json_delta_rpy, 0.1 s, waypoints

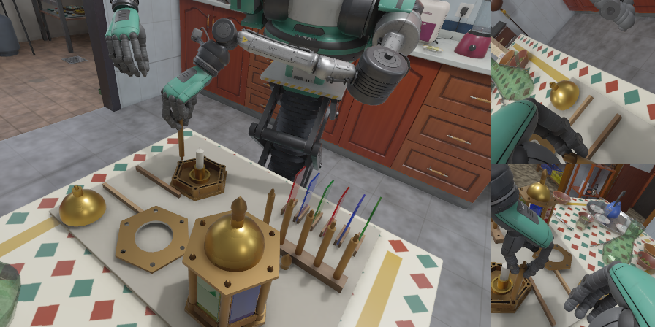R 453 -312 245, -2 27 -96, 89 44 10, 30, tips 15 24 124, 21 69 126, 4 69 125, -12 70 122, -28 72 109. L 503 -174 162, -1 -1 -100, -86 52 0, 5, tips 16 -35 124, 24 -55 125, 6 -55 126, -10 -43 56, -22 -42 51. Base. Camera 1015 194 515, -75 -28 -60, -41 91 10

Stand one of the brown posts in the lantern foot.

{"right": {"position": {"x": -0.5, "y": 0.3, "z": 0.2}, "rotation": {"roll": 0.0, "pitch": 0.2, "yaw": 0.0}, "thumb": {"thumb_x": 0.0, "thumb_y": 0.6, "thumb_z": 0.2}, "index": {"index_x": 0.0, "index_y": 0.1, "index_z": 0.0}, "middle": {"middle_x": 0.0, "middle_y": -0.1, "middle_z": 0.0}, "ring": {"ring_x": 0.0, "ring_y": 0.4, "ring_z": 0.0}}, "left": {"position": {"x": 0.0, "y": -4.0, "z": -7.2}, "rotation": {"roll": 0.5, "pitch": -1.3, "yaw": 0.0}, "grip": 0.00, "thumb": {"thumb_x": 0.0, "thumb_y": -13.0, "thumb_z": -4.0}, "index": {"index_x": -1.4, "index_y": 6.1, "index_z": -2.2}, "middle": {"middle_x": -0.4, "middle_y": 7.7, "middle_z": -3.7}, "ring": {"ring_x": -0.1, "ring_y": -0.3, "ring_z": -0.2}, "little": {"little_x": 0.5, "little_y": 0.6, "little_z": 0.0}}, "base": {"forward": 0.2, "left": -0.4, "turn_left": 0.0}}
